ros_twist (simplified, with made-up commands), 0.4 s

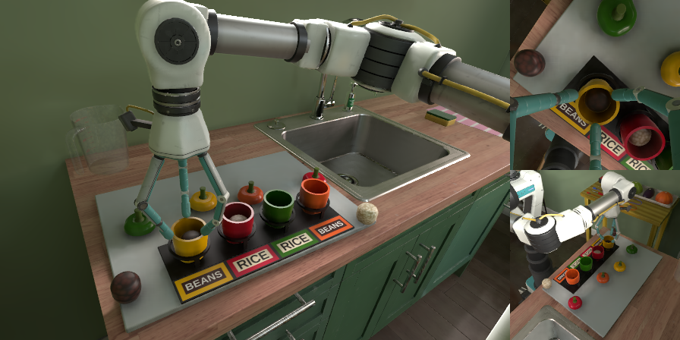R 433 195 91, 0 0 -100, 25 -97 0, 50, tips 0 -31 199, 27 16 200, -27 16 200. Camera 54 297 444, 73 -43 -53, -48 -88 6

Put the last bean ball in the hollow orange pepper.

twist: {linear: {x: -0.008, y: 0.018, z: 0.021}, angular: {x: 0.00, y: 0.00, z: 0.00}}
gripper: {position: 0.054}
thumb: {thumb_x: 0.000, thumb_y: 0.000, thumb_z: 0.000}
index: {index_x: 0.000, index_y: 0.000, index_z: 0.000}
middle: {middle_x: 0.000, middle_y: 0.000, middle_z: 0.000}
